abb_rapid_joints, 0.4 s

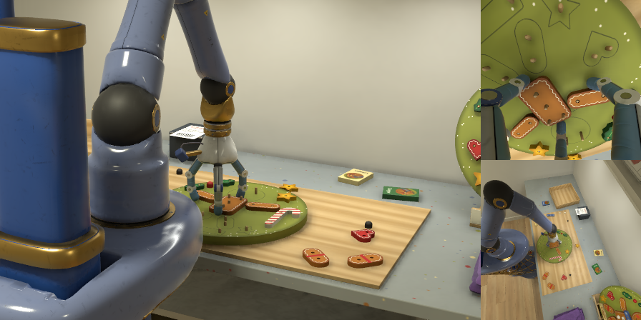R joints -16 35 -14 122 19 25 -43, 442 25 44, 0 0 -100, 87 49 0, 101, tips 0 -62 146, 46 27 146, -52 31 146. Torso joints 540. Base. Camera -1008 -715 650, 86 41 -30, 43 -90 2
MoveAbsJ [-15.8,35.3,-14.0,122.0,19.4,25.0,-43.1], vmax, fine, tool0;
g_MoveTo 100.8;
Set_thumb [0.0,-61.8,146.2];
Set_index [45.8,26.6,146.3];
Set_middle [-52.0,30.7,146.3];
Set_torso [539.8];
Set_base [0.0,0.0,0.0];

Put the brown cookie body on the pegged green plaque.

MoveAbsJ [-16.0,35.4,-14.1,122.0,19.3,25.0,-42.9], vmax, fine, tool0;
g_MoveTo 113.3;
Set_thumb [0.0,-66.2,146.2];
Set_index [55.3,31.7,146.3];
Set_middle [-56.7,33.1,146.3];
Set_base [0.1,0.1,0.0];
